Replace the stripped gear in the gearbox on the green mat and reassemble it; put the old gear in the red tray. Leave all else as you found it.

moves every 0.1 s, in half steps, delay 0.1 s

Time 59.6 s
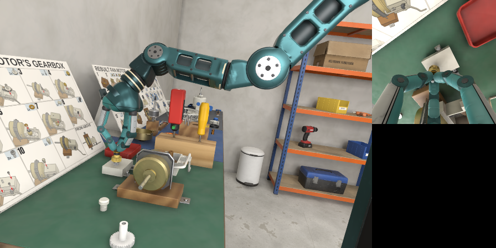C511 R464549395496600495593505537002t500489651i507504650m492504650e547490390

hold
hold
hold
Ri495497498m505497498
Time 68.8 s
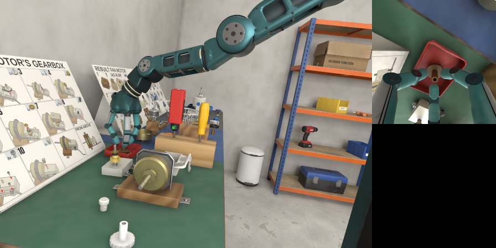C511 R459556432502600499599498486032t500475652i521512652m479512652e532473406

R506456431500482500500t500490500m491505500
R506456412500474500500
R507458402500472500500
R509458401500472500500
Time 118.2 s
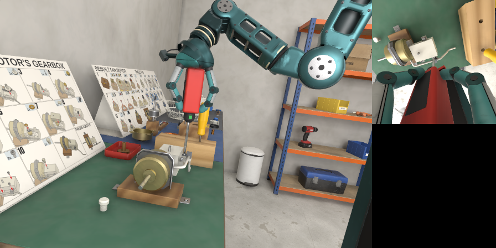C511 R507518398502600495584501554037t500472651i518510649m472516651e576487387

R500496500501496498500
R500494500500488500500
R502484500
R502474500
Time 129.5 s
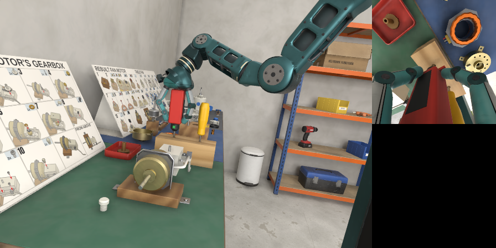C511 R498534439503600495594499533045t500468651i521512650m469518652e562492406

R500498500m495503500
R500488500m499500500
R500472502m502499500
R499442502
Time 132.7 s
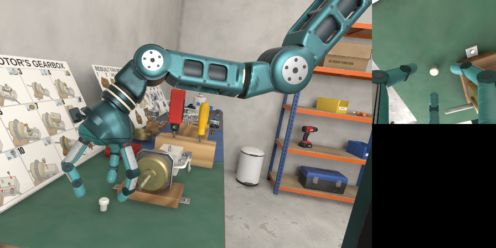C511 R470556352500600500585500552068t500458652i536521652m463521652e550491372

hold
hold
R502510500t500502500i498499500m502499500
R502522501498502499500t500508500i493496500m507496500
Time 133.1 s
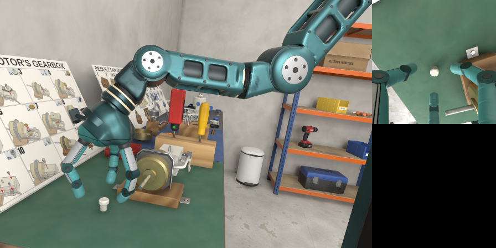C511 R470556352500600500585500553068t500458652i536521652m463521652e550491372

R502528501t500512500i490494500m510494500
R500524502t500511500i490494500m510494500
R500518500t500511500i490494500m510494500
R498512500t500511500i490494500m510494500
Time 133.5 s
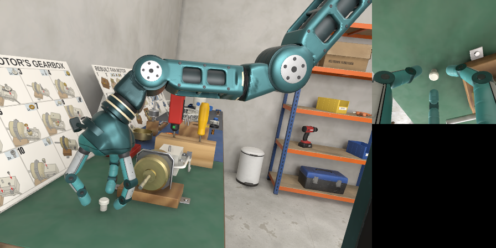C511 R471560352501600499586500552048t500469652i528516652m472516652e550490372

Rt500511500i490494500m510494500
Rt500511500i490494500m510494500
R500500500t500503499i496498498m504497498
Rt500512495i485491492m515491492
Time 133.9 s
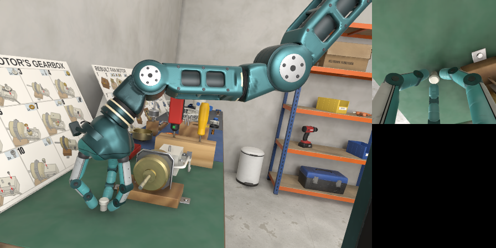C511 R470562352500600499586500552021t500482652i516509652m483510653e549490372

Rt500503499i497498499m503498499
Rt500511496i487492494m513492494
Rt500519490i476486484m525486484
Rt500523486i471483478m529483478
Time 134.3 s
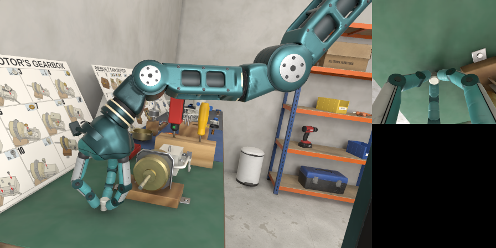C511 R470562352500600499586500552014t500485652i514508652m486508652e549490372

R500492500t500520488i474485481m526485481
R500482502t500518489i476486483m524486483
R505462505t500517491i477487485m523487485
R509444512500502500500t500516491i478488485m522488485
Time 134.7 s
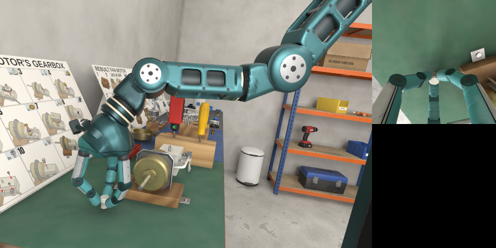C511 R470560352500600499586500552012t500487651i513507651m487508651e549490372

R515424519i478488486m522488486
R519412526500504500500i479488486m521488486
R524410531502504500500t500515492
R530416538501506498500
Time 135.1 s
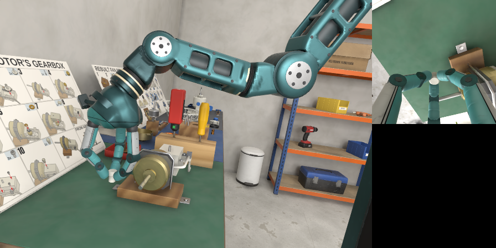C511 R474544357499600499587501550013t500486651i513507651m487508651e555494375

R539434552501508498500m521489487
R549452566500508498500
R558474577500510498500
R559490582500510498500i479489487m521489487
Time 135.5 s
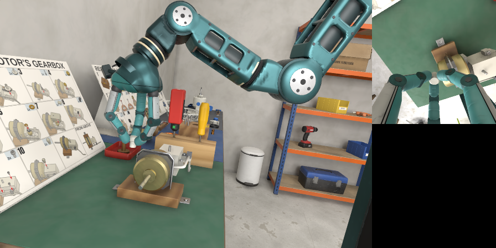C511 R481532366499600500589501546013t500486651i513507651m487508651e559496378

R561504582501510498500
R558510577502510500500
R546520561502510500500
R531524544
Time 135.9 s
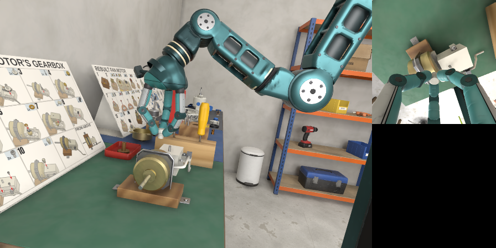C511 R493531382499600499592501539013t500486651i513507651m487508651e570500382

R516518523500504498500
R506508509t500514492i480489487m520489487
hold
R500502500502500500500
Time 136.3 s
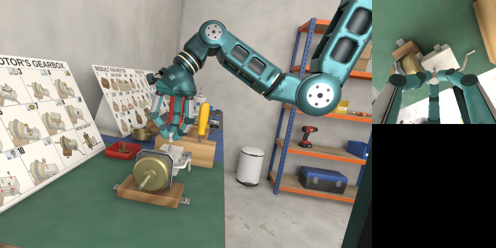C511 R497535388500600499593501536013t500486651i513507651m487508651e575501383

Ri479489487m521489487
Rt500515492i479489486m521489486
Ri479489486m521489486
Ri479489486m521489486
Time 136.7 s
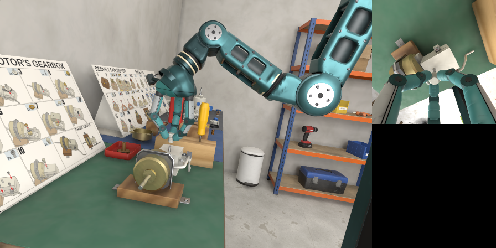C511 R498535388500600500593500536013t500486651i513507651m487508651e575501383

R498502500i479489486m521489486
R498508500i478489486m521489486
R500514500i478489486m521489486
R502516500i478489486m521489486
R500512500i478489486m521489486
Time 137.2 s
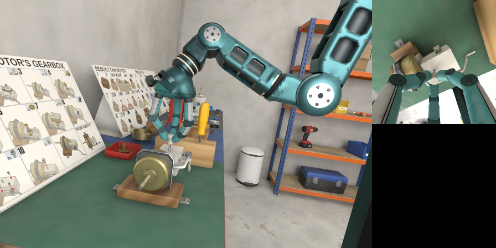C511 R497537388500600500593500536013t500486651i513507651m487508651e575501383

R500508500i478489486m521489486
Ri478489486m521489486
Ri478489486m521489486
Ri478489486m522489486
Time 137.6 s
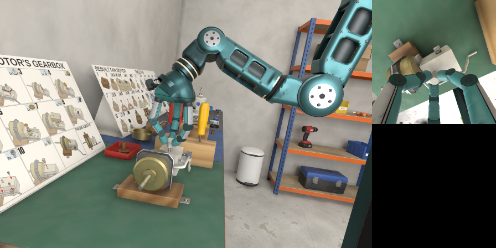C511 R497538388500600500593500536013t500486651i513507651m487508651e576501383

Ri478489486m522489486
R500504500i478489486m522490486
R500508500i478489486m521490486
R500512500i478489486m522490486
R500514500i478489486m522490487
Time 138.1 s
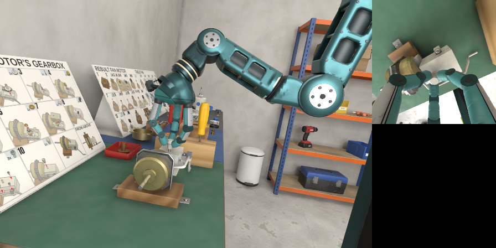C511 R497539388500600500593500536013t500486651i513507651m487508651e576501383

R502516500i478489486m522490487
R502520501i478489486m522490487
Ri477489486m522489487
Ri477489486m522489486
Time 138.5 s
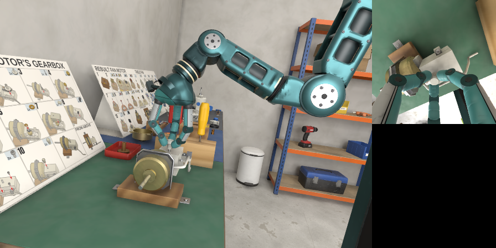C511 R497540388499600500593501536012t500486651i513507651m487508651e576501383

R502518500t500516491
hold
R502516500
R502508500t500517491i477487485m523487486
R502500500m523487485
R500496500t500518490i477487484
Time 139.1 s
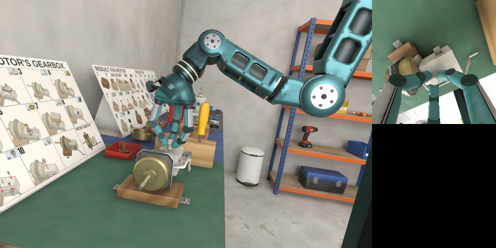C511 R497540388499600500593501536012t500486651i513507651m487508651e576501383

R500494500
R500492500t500517491i477487485
hold
R500496500
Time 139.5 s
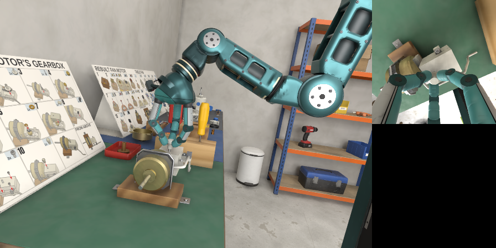C511 R497539388500600500593500536013t500486651i513507651m487508651e576501383

Ri478487485m522487486
Rt500513493i483490489m517490490
Rt500504498i494497497m506497497
R500494500t500499500i501500500m500500499
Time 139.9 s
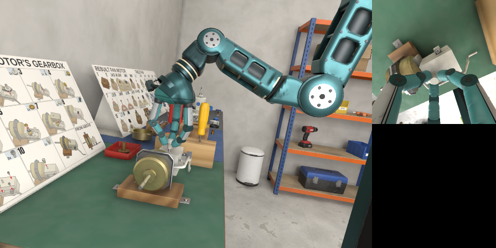C511 R497539388500600500593500536014t500486651i513508652m486508652e576501383

Rt500499500m499500500
Rt500499500i501501500m499501500
Rt500498500i501501500m499501500
Rt500494500i505503500m495503500
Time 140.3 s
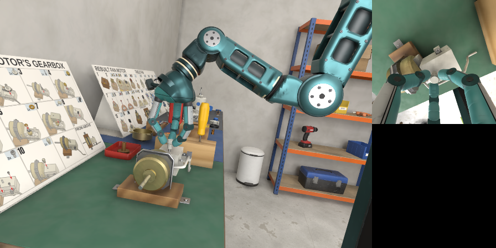C511 R497538388500600500593500536018t500484652i515509652m484509652e576501383

Rt500488500i510506500m490506500
R500500500t500483500i514508500m486508500
R500488500t500482500i516509500m484509500
R502476500t500482500i516509500m483510500
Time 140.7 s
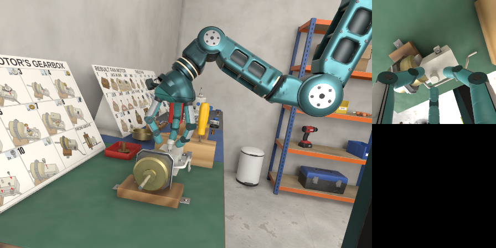C511 R497538388500600500593500536045t500469652i526515652m474515652e575501383

R502462501t500482500i517510500m483510500
R505454503t500482500i517510500m483510500
R507442504t500482500i517510500m484509500
R510434506t500486500i513507500m488507500
